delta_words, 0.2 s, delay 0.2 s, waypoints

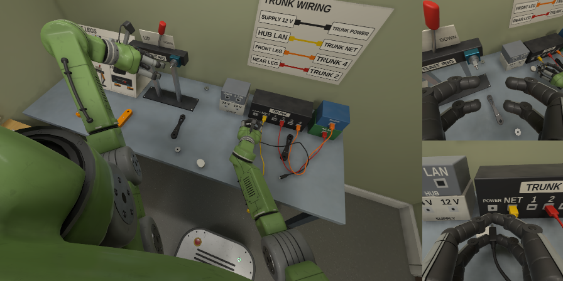R 191 670 519, 32 36 88, 94 0 -34, 0, tips 18 -5 145, 18 5 145, -18 11 146, -18 -11 146. L -185 386 545, 53 64 56, 73 0 -68, 32, tips 18 24 130, 18 -24 131, -18 -24 131, -18 23 131. Base. Camera 1491, 0 84 54, 100 0 0

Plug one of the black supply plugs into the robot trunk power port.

R right 6 away 14 tipaway 0 open 1t500525483i500463472m500459472r500541472 L right 1 open 1t500500500i500500500m500500500r500500500
